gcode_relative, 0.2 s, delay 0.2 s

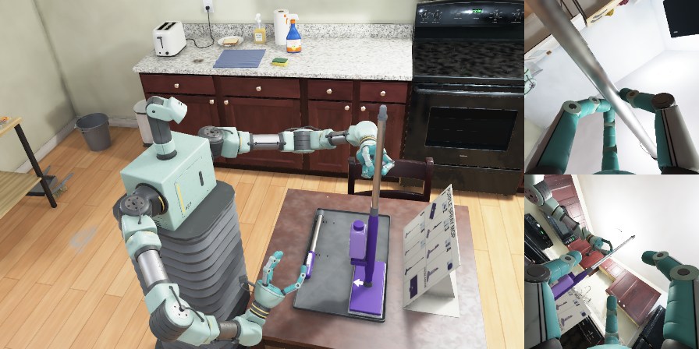R 490 -96 1124, 21 76 62, 69 -56 45, 96, tips 0 -56 146, 48 28 146, -48 28 147. L 671 192 1306, 40 -91 4, 91 41 2, 16, tips 0 21 145, -1 -11 140, -11 -11 143. Base. Camera 941 -944 2166, -41 69 -59, 89 46 -8

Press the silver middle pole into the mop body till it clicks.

T1 G91 G1 X-0.9 Y-0.3 Z0.4 A0.0 B0.0 C0.0 S95.9
T2 G91 G1 X-1.5 Y0.2 Z5.2 A0.0 B0.0 C0.0 S30.1
T2 M100 (thumb) 0.0 7.6 1.3
T2 M100 (index) 11.8 -3.8 3.4
T2 M100 (middle) -8.0 -4.1 1.4
